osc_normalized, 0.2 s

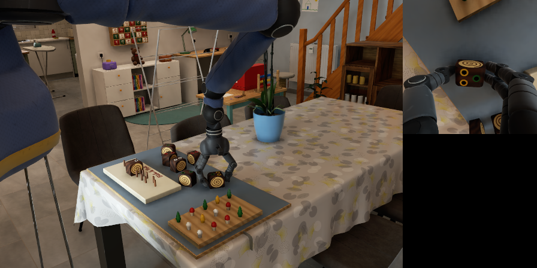R 765 -307 44, 1 0 -100, -54 84 -1, 64, tips 0 -44 177, 15 42 178, -15 42 178. Camera -398 -737 670, 87 36 -34, 37 -93 -4

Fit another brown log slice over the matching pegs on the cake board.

[-0.002, 0.001, 0.002, 0.000, 0.000, 0.000, 0.30, 0.000, 0.024, 0.000, 0.000, -0.023, 0.000, 0.000, -0.023, 0.000]
